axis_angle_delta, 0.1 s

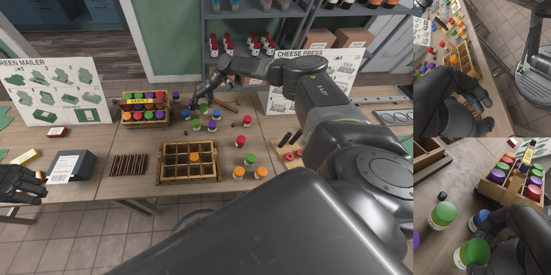R 562 -272 909, 1 2 -100, 29 96 2, 34, tips 15 21 124, 24 70 125, 6 71 126, -10 40 61, -21 40 55. L 335 320 1047, 0 0 -100, 33 94 -1, 10, tips 15 -34 125, 24 -60 125, 6 -59 125, -10 -40 66, -21 -39 59. Base. Head -27 56. Camera 57 -32 1458, 50 -25 -83, -45 -89 0

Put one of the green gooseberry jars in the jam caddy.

right position: -1.6 1.6 2.2; rotation: 0.00 0.00 -1.00 14.0; gripper: 1.9; thumb: 0.2 1.8 -0.4; index: -0.1 -0.9 -0.2; middle: 0.0 -0.9 -0.3; ring: 0.0 0.0 -0.2; little: 0.0 0.0 -0.1
left position: -0.1 0.0 0.1; rotation: 0.36 -0.93 0.02 0.1; gripper: 1.0; thumb: 0.0 -0.1 0.0; index: 0.0 0.0 0.0; middle: 0.0 0.0 0.0; little: 0.0 0.0 0.0
base: 0.0 0.0 0.0
